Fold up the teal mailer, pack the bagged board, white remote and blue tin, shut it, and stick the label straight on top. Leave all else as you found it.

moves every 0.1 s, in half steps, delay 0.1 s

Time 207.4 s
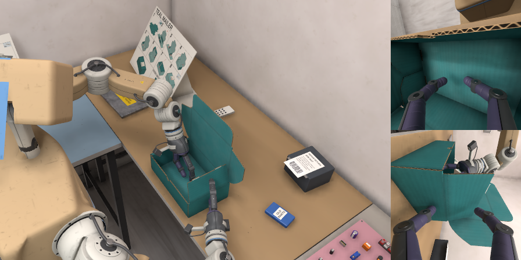C544 R518735428495506600494400506077t500451646i500545647e522697314 L499752459528589463450547573031t500523645i500475647e427677495

R488506516467498481500t500504500i500497500
R490506514468494483500t500511499i500486499
R490508514466490483500t500521498i500470495e518458532
R492508515462484486500t500528495i500460490e521448542
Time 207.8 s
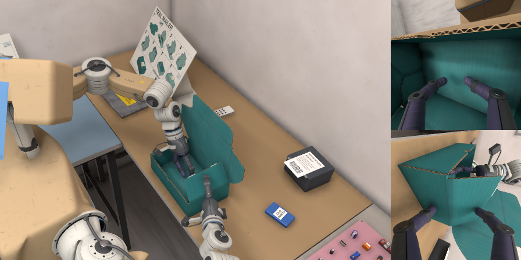C544 R516737432496531595480407530073t500454646i500544646e525689315 L499752459528588463450547573031t500523645i500475647e427677495

R490510516461478489500t500527494i500465489e521446554 Lt500514504
R490510516460478491500t500520496i500482495
R490510516463480495500t500509499i500498501 Lt500514504
R490510516466482498500t500501501i500507504
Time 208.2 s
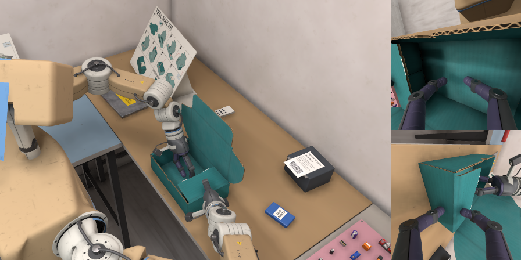C544 R516740433489557582467420551028t500471644i500515641e529678324 L499751459528589463450546573031t500523645i500475647e427677495

R490512514468484499500t500497501i500511504
R491514511471486501500t500497502i500509503
R493514511471488501500i500506502
R496512507473490500500i500503501
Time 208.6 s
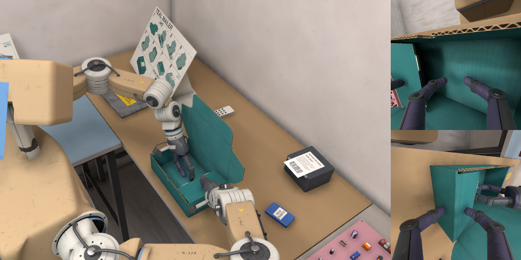C544 R515743434482574565458435563040t500469645i500526645e530670337 L499751459528589463450546573031t500523645i500475647e427677495

R497510505473490500500t500503500i500494499
R497510503473490500500t500504499i500490498
R497510503472490498500
R497510503471494494500t500503500i500492499
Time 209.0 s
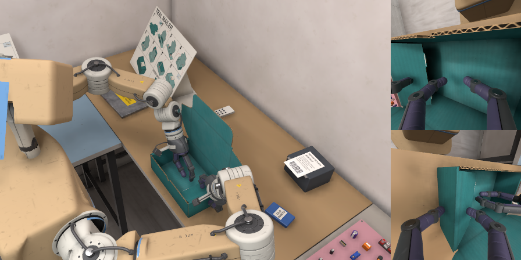C544 R515745434478585548453448571039t500471645i500526646e529665349 L499752459528589463450547573031t500523645i500475647e427677495

R496510501470496490500t500503500
R498510499472498490500 Lt500515504
R498510499476500491500e474478560
R499512498483500493500t500504500i500492499e479490548 L497514497t500516504
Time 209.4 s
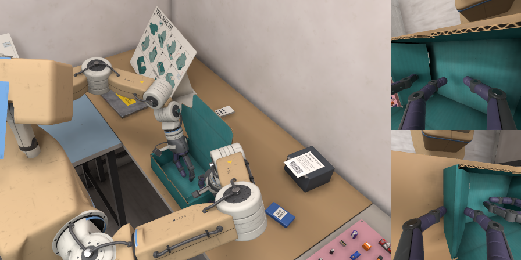C544 R515747434482594529448465578032t500474645i500522645e525660362 L499752459528588463450547573031t500523645i500475647e427677495

R499512496489500493500t500505499i500491498e487498531
R500510494493500496500t500506499i500489498
R500508494493500496500t500506499i500489498
R500506494t500506499i500489497
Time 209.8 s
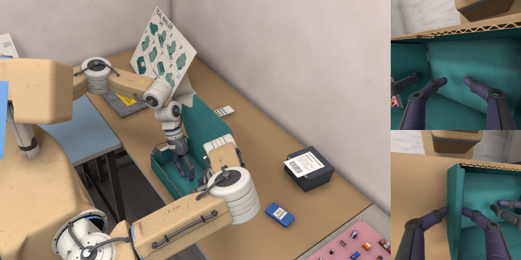C544 R516749434487597520447476581021t500479644i500517644e522658369 L499752459528588463450547573031t500522645i500475647e427677495

R502506493495500497500t500506498i500487496
R501508491494500495500t500507498i500485495 Lt500517503
R503508491493500496500i500483494
Rt500507498i500481494 L497514497500498500500
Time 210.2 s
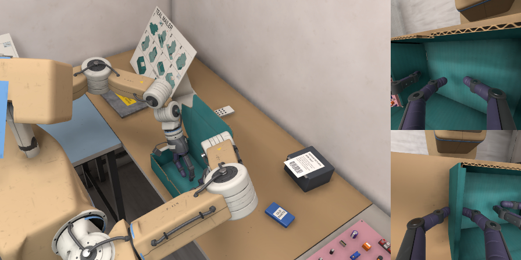C544 R516750433490598517446480581019t500482644i500518644e521658371 L499752459528588463450547573030t500522645i500475647e427677495

R503508491496502499500i500479493
Rt500507497i500478492
Rt500508497i500476491 Lt500518504
Ri500475490
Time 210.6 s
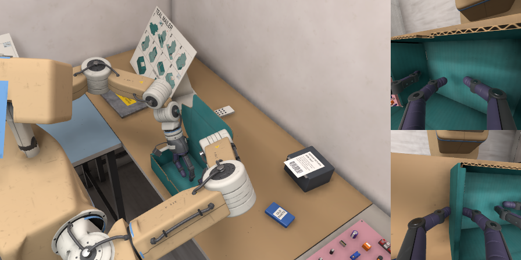C544 R516750433490598516446481582019t500483644i500518645e521658372 L499752459529588463449547573030t500522645i500475647e427677495

Rt500509497i500474490
Rt500510496i500473489
Ri500472488
Rt500511495
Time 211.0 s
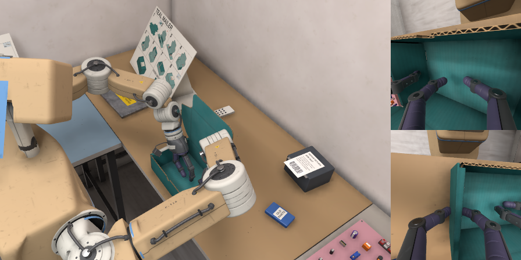C544 R516750433490598516446482582017t500484644i500517644e521658372 L499752459529588463450547573031t500523645i500475647e427677495

Rt500512495i500471487 Lt500519504
Ri500470486
Rt500513494i500469485
Rt500514493i500468484
R503508491503500503500t500515493i500467483
R503506491508500506500i500466483
R503506489514500510500t500516493i500465482
R505506488516502512500t500517492i500464481
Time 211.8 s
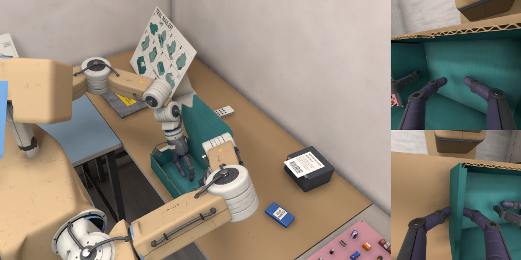C544 R516750433487597520446477581016t500484643i500517644e522658369 L499752459529588463449547573031t500523645i500475647e427677495

R505506488517502514500i500463479
R503504491516500512500i500460477 Lt500519503
R503504491516500512500
R503504491516500512500
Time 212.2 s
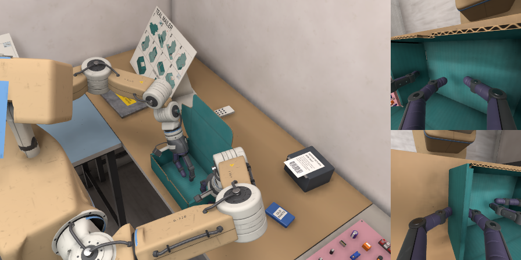C544 R516750433479592533449461577016t500486642i500519646e527663358 L499752459529588463449547573031t500523645i500475647e427677495

R503504491514502510500i500459475
R501502491511500507500 Lt500519504
Rt500513494i500459475
hold
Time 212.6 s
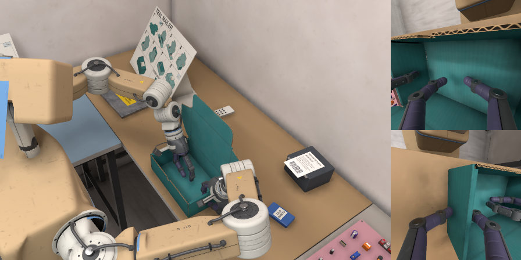C544 R517750432475588539451453574016t500487642i500520646e528665354 L499752459529588463449547573031t500523645i500475647e427677495

Rt500513495i500458474
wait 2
R502500493503502503500
R502500493506502505500
R502500493509500508500
R502498493511500509500
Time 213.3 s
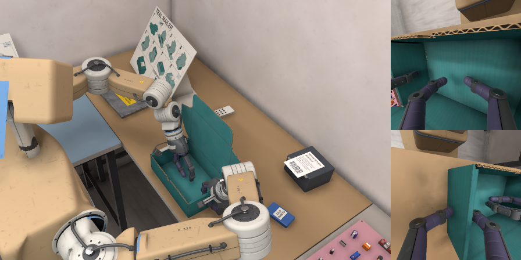C544 R517750432473587541452451573016t500487642i500520646e529667351 L499751459529588463449547573032t500523645i500475647e427677495

R502498493511500507500 Lt500518504
R502498493510500505500t500512496i500458472
Ri500459471
hold
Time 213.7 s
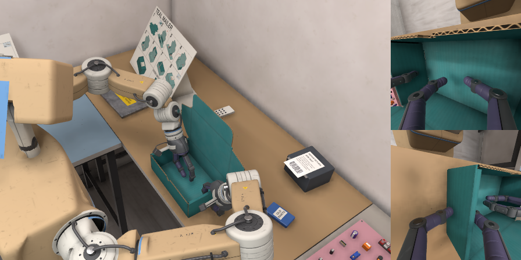C544 R517750432470584546453445570012t500487642i500516646e530669348 L499751459529588463449547573031t500523645i500475647e427677495

Rt500512495i500463474
Rt500516494i500465476
hold
hold
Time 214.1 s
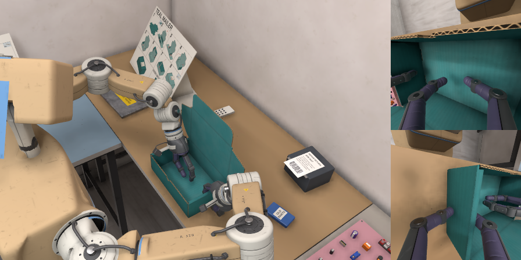C544 R517750432470583546454445569006t500488642i500511644e530669348 L499752459529588463449547573031t500523645i500475647e427677495

Ri500463474
hold
R499498496501502502500
R498498499490502495500
R496498501474500485500
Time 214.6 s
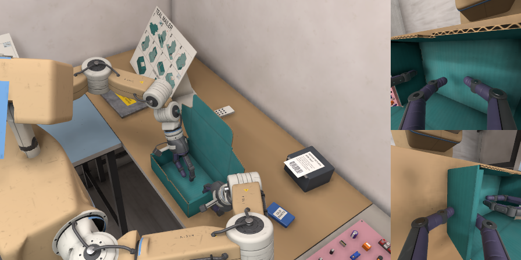C544 R517750432470584546454445570006t500489643i500511644e530669348 L499752459529588463449547573031t500523645i500475647e427677495

R493500504459500475500e468448602
R494504506451500469500
R493506504453500470500
R495506504463500476500t500516492i500466476
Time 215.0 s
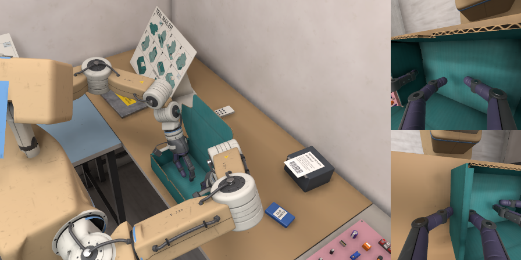C544 R516750432487597519446477581004t500488644i500508642e524659365 L499751459529588463449547573032t500524645i500475647e427677495

R498506499479500486500i500468478 L495514497498500501500t500517505
L497514497
Rt500518491i500470480 L497514497t500518504
hold
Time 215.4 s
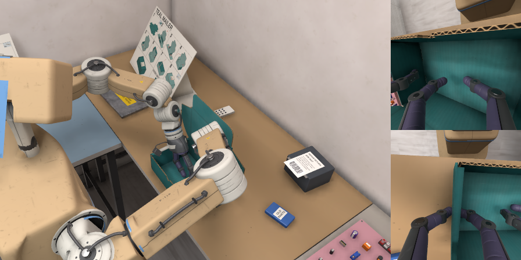C544 R516750433496600506445493583003t500487644i500507641e516656378 L499751459528588463449547572031t500522646i500475647e427677495

Rt500514493i500476486
Rt500505498i500491496
R501504496t500499500i500501500
R501502496502502501500t500497500i500502500
R501500496503502503500t500496500i500502500 Lt500519503
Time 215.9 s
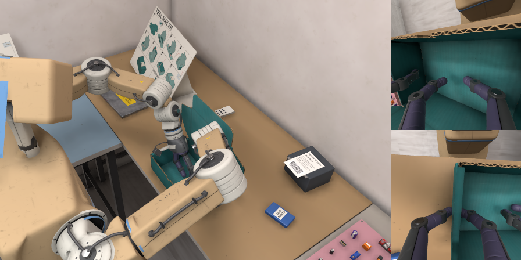C544 R516750432497600506445493583006t500487644i500509642e516656379 L499751459528588463449547572031t500523646i500475647e427677495

R499496496503500503500
R499492496505500503500
R498486499507500504500 Lt500518503
R499474498511500507500i500498499
